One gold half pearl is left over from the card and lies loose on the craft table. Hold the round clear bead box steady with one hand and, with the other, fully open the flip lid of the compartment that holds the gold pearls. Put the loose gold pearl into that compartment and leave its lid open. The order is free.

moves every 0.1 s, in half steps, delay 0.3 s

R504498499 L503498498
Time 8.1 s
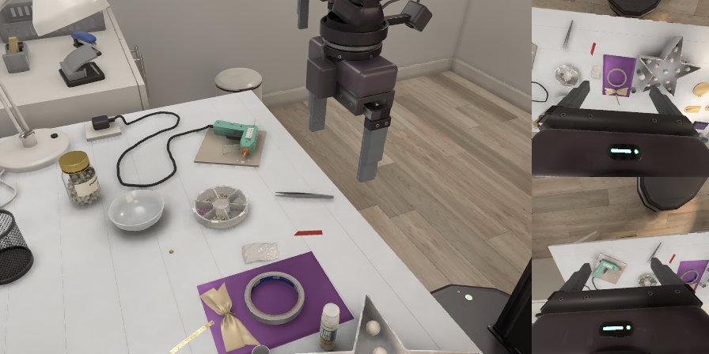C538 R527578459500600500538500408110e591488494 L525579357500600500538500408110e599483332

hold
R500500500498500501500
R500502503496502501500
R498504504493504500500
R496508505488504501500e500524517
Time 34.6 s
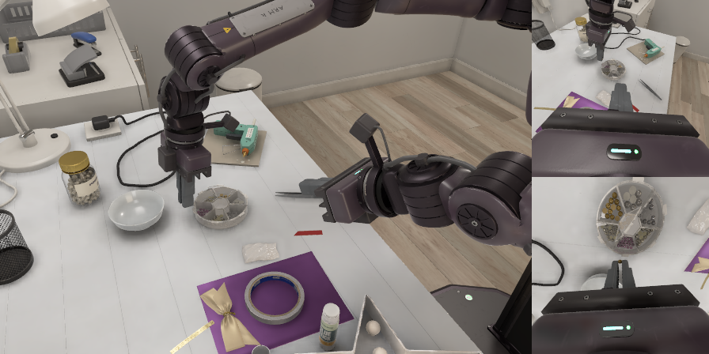C538 R464636401491599487562495422006e538548438 L516606374440549564573501568000e610562275

R514494527487470506500
R516494523487470506500
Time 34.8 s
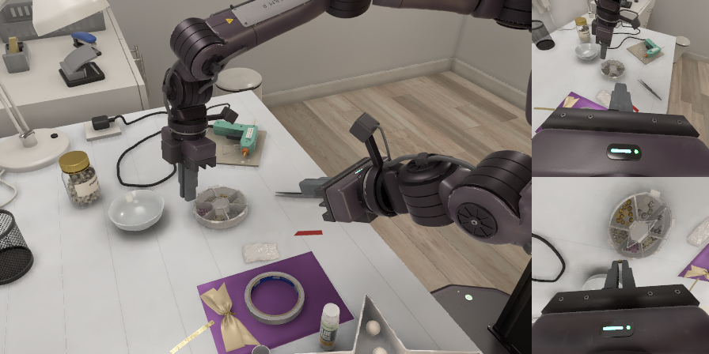C538 R464636404491598480572493430006e539548446 L516606374440549564573501568000e610562275

R518494519487470509500
R522496517487470509500
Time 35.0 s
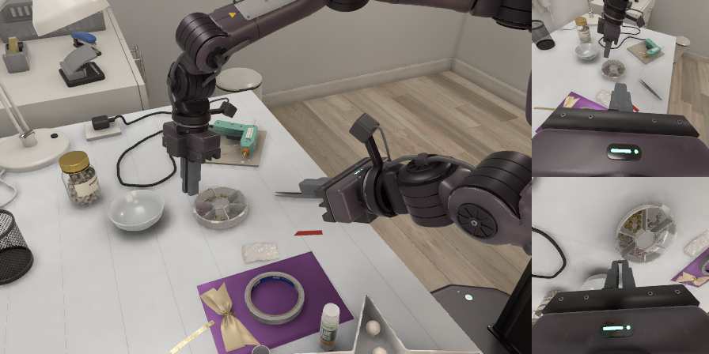C538 R465635407491596475579492440006e540547453 L516606374440549564573501568000e610562275

R523496516488470511500
R525494512486470512500
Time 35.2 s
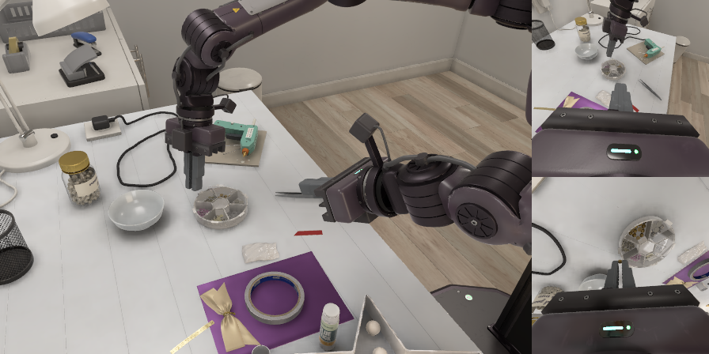C538 R467635410491595469586492450006e542547459 L516606374440549564573501568000e610562275

R527494510486470512500
R529496509488472511500
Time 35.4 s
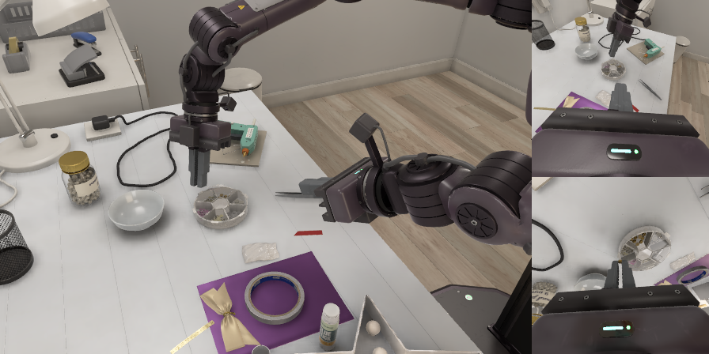C538 R469635411491593465591492458006e543547461 L516606374440549564573501568000e610562275

R532500504490476510500
R534504500491480509500
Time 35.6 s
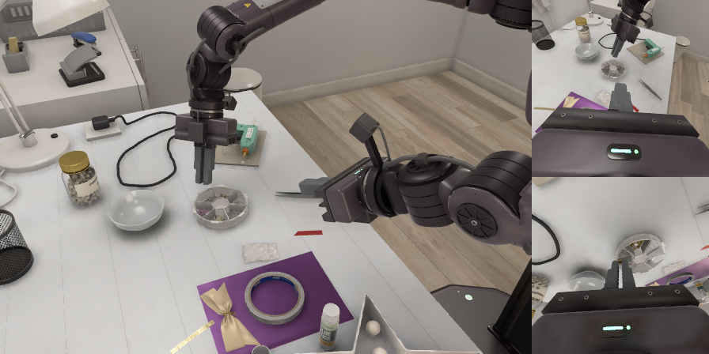C538 R472634413492590457596496472006e546547470 L516606374440549564573501568000e610562275

R535506495493488505500
R531506493
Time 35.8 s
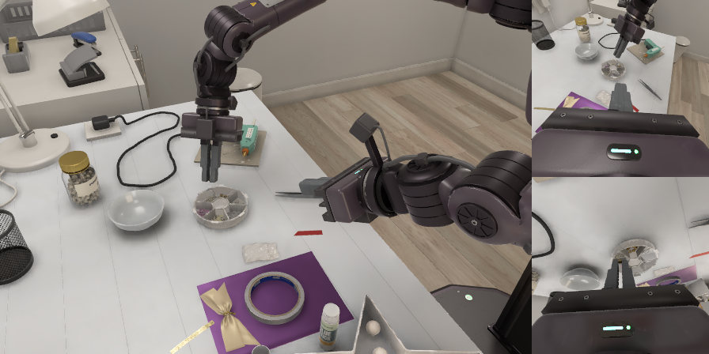C538 R474634413492588454598498480006e547547472 L516606374440549564573501568000e610562275

R520504493
hold
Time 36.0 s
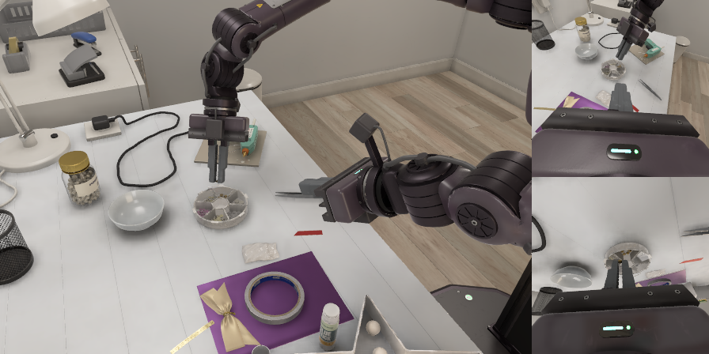C538 R478635413493587451599500487006e549548476 L516606374440549564573501568000e610562275

hold
hold
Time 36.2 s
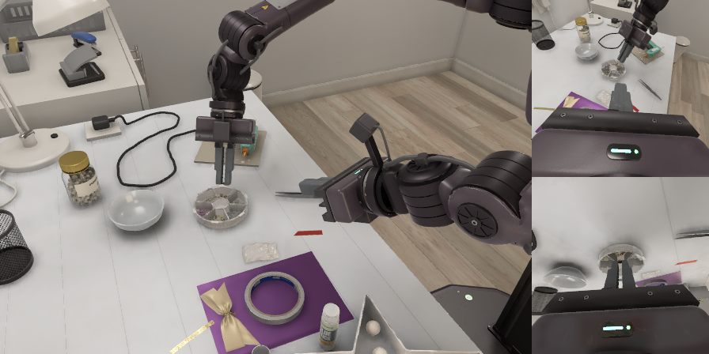C538 R481636412493586450599500487006e551549478 L517606374440549564573501568000e610562275

hold
hold
R503496500
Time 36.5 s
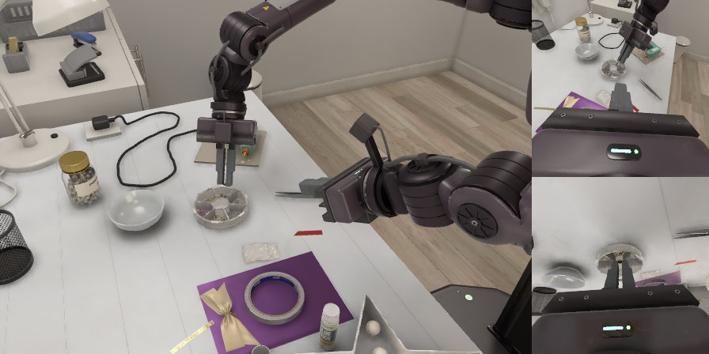C538 R481636412493586450599500487006e551549478 L516606374440549564573501568000e610562275

hold
R504496499
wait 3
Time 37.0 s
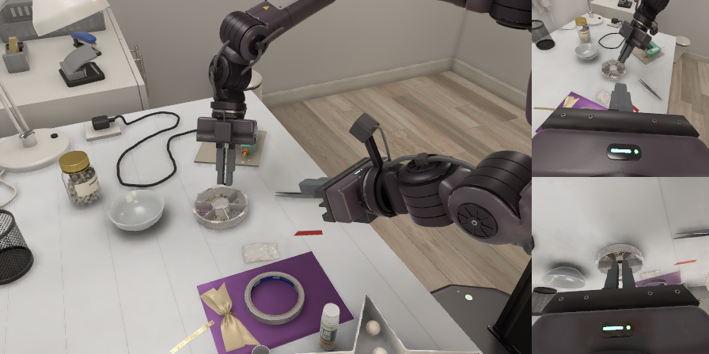C538 R481636412493586450599500487006e551549479 L516606374440549564573501568000e610562275

R502506499
R500512497
R499516496
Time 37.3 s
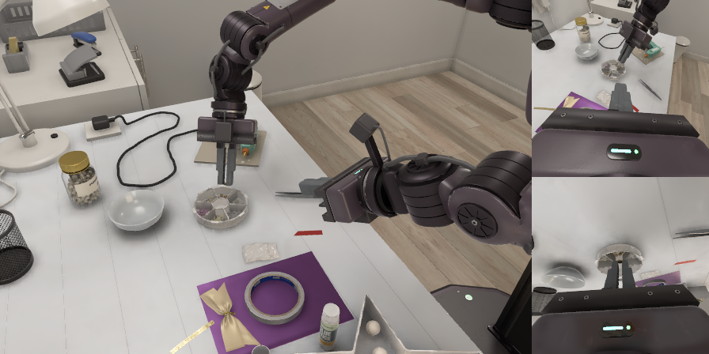C538 R481636412493586450599500487006e551549479 L516606374440549564573501568000e610562275

R500516497
R502512499
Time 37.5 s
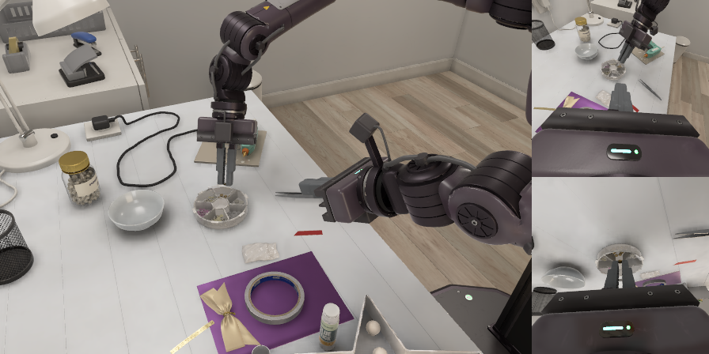C538 R481637412493586450599500487006e551549478 L516606374440549564573501568000e610562275

R502508499503500500510
R502504499503500500505
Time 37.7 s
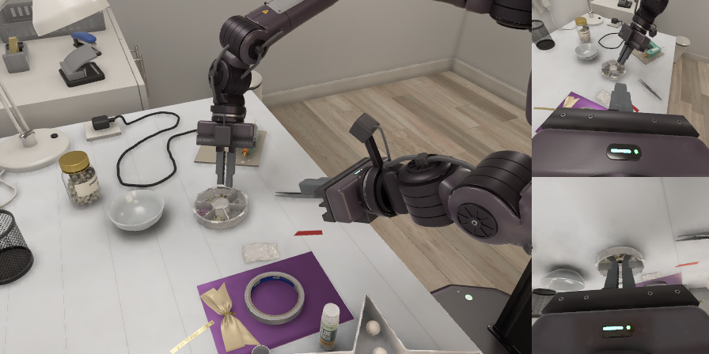C538 R481639412494586450599500487006e550550477 L516606374440549564573501568000e610562275

R502500499500500500500
R503498500
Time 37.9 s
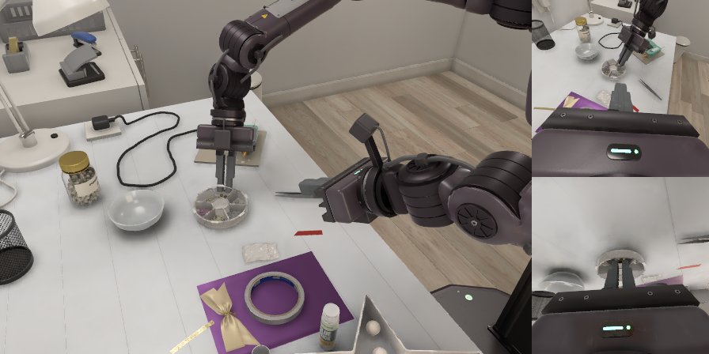C538 R481640412493586450599500487006e550550477 L516606374440549564573501568000e610562275

hold
hold
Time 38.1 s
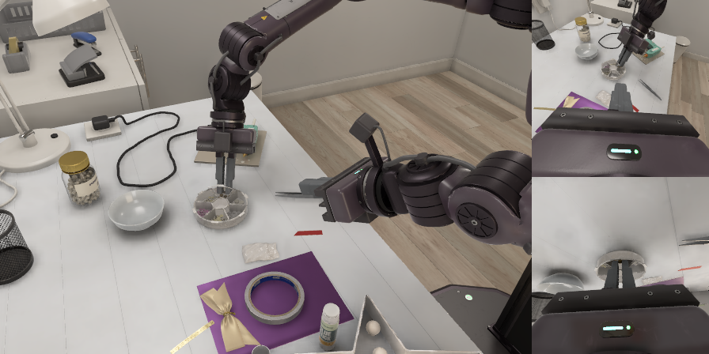C538 R480641412493587451599500487006e550551476 L516606374440549564573501568000e610562275

hold
hold
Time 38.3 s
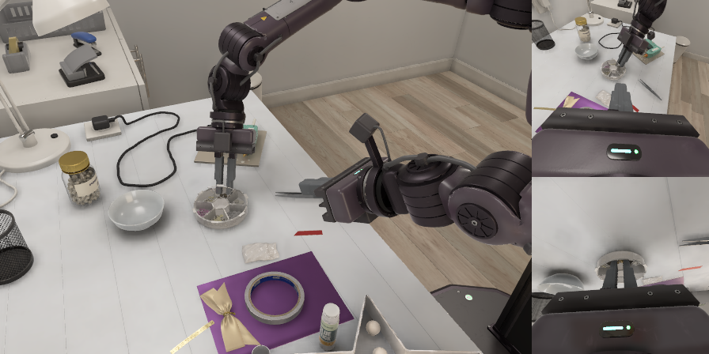C538 R480641412494587451599500487012e550551477 L516606374440549564573501568000e610562275

R503482500
R504466502503500500511
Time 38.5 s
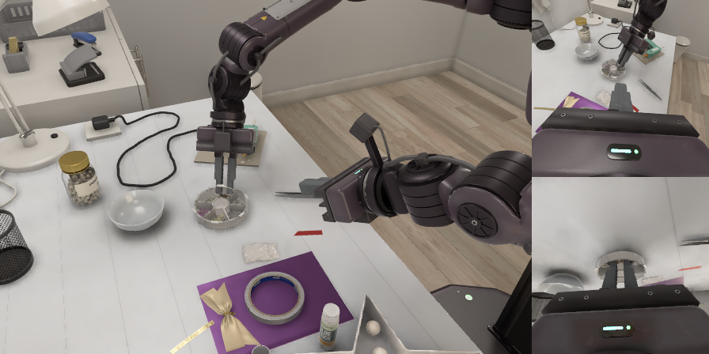C538 R480641412494587451599500487011e550551477 L516606374440549564573501568000e610562275

R505452507512500499500
R505444511522500497524
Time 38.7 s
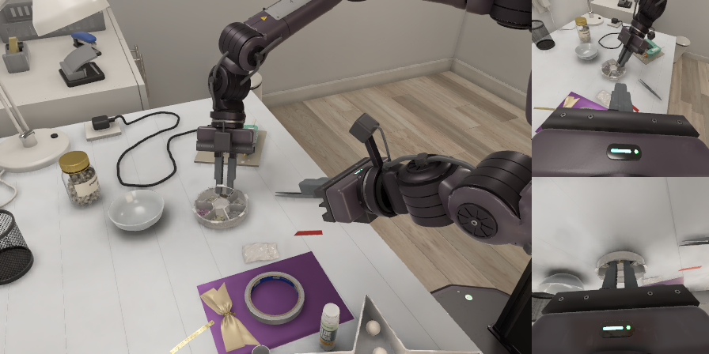C538 R480641412494587451599500487011e550551477 L516606374440549564573501568000e610562275

R505442514529500496500e482452461
R504442517532500497522
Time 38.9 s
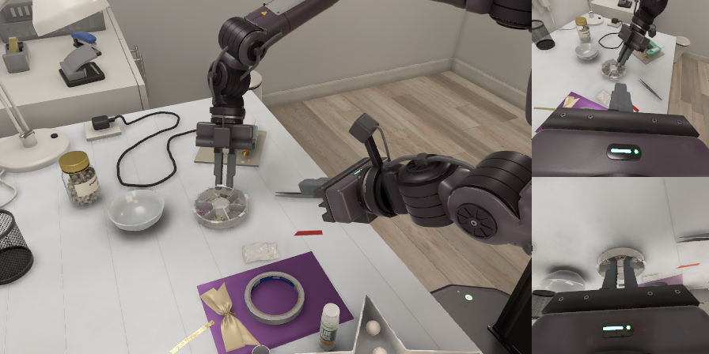C538 R481636413494588452599500487011e550548477 L516606374440549564573501568000e610562275

R506444515531500495500
R505450514528500495505
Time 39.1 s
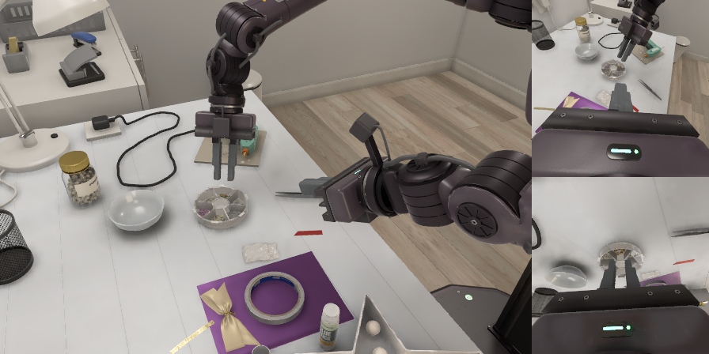C538 R481632414494591458599500487023e550546476 L516606374440549564573501568000e610562275

R502462510522500497500
R503474508514500500500
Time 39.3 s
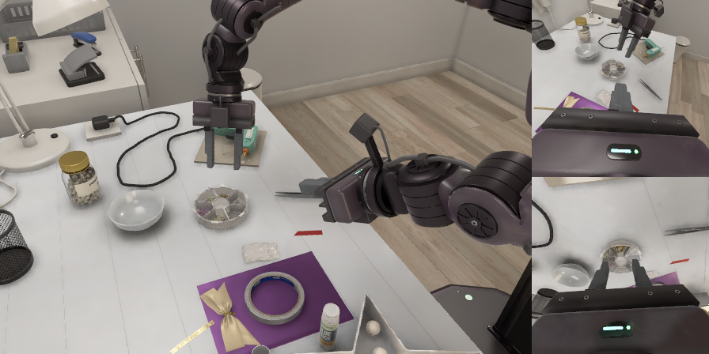C538 R481624416496596472599501487045e548538470 L516606374440549564573500568000e610562275

R505486504507500500500
hold
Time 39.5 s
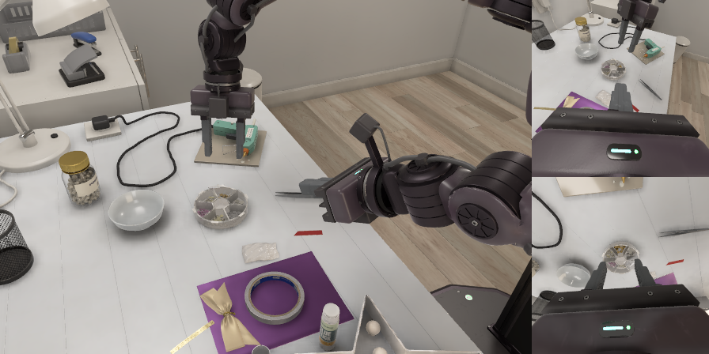C538 R481620417497598480599500487050e547536468 L516606374440549564573501568000e610562275

hold
hold
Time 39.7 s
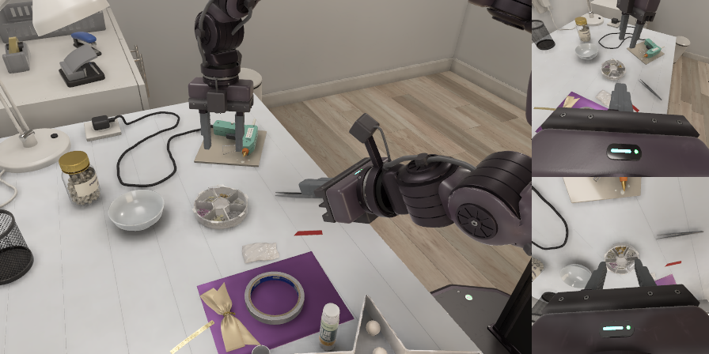C538 R481617418498599486599501487050e546533465 L516606374440549564573500568000e610562275

hold
hold
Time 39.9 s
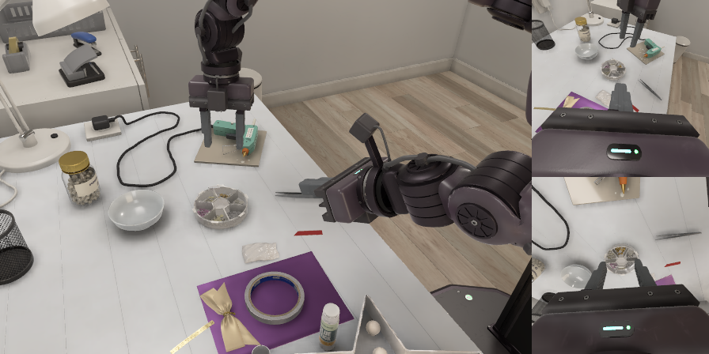C538 R481617418498599486599500487050e546533465 L516606374440549564573501568000e610562275

R503500498
hold
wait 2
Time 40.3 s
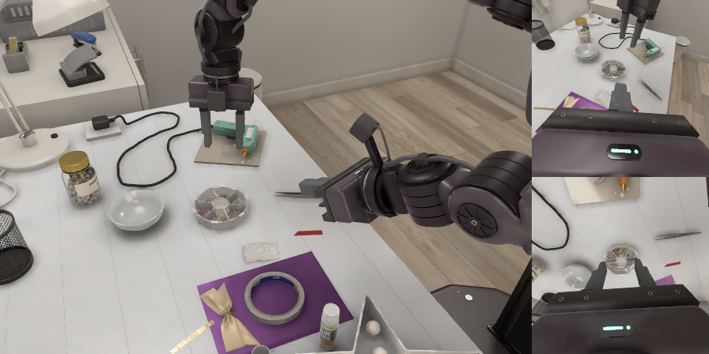C538 R481617418498599486599500487050e546533465 L516606374440549564573501568000e610562275

hold
hold
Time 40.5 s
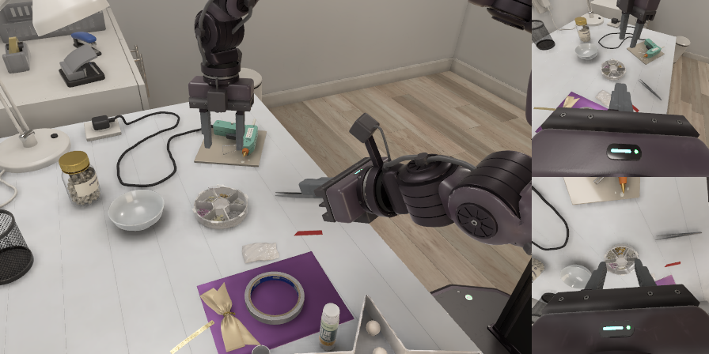C538 R481617418498599486599500487050e546533465 L516606374440549564573501568000e610562275

hold
hold
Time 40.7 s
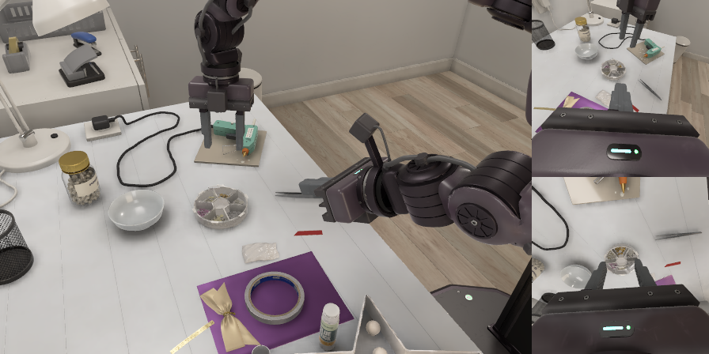C538 R481617418498599486599500487050e546533465 L516606374440549564573501568000e610562275

hold
hold
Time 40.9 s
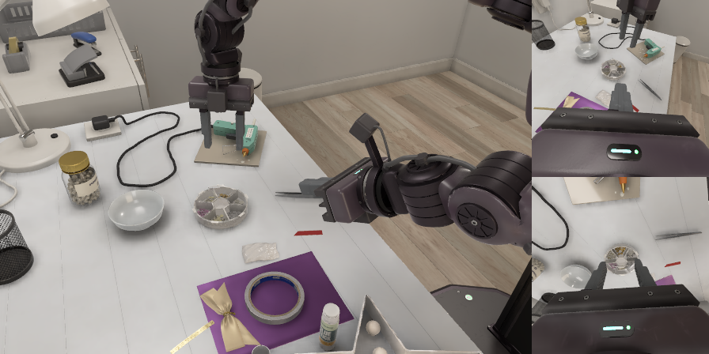C538 R481617418498599486599500487050e546533465 L516606374440549564573501568000e610562275

hold
hold
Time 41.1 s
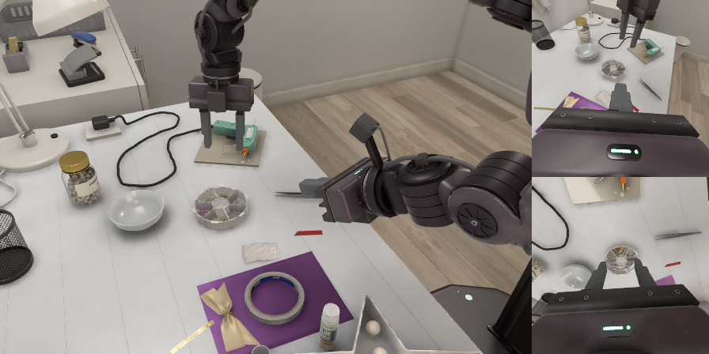C538 R481617418498599486599500487050e546533465 L516606374440549564573501568000e610562275

done
